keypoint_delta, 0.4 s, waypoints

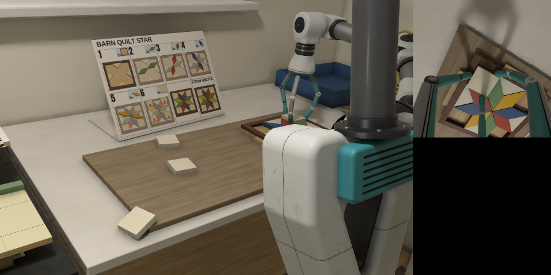R 321 487 1289, -1 100 -3, 59 -2 -81, 61, tips 0 -32 199, 34 19 200, -34 19 200. Base. Camera 1316, 3 41 91, 100 -7 0

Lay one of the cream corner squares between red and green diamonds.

R500501500496500506504500494t500495500i503502500m497502500 B500500500
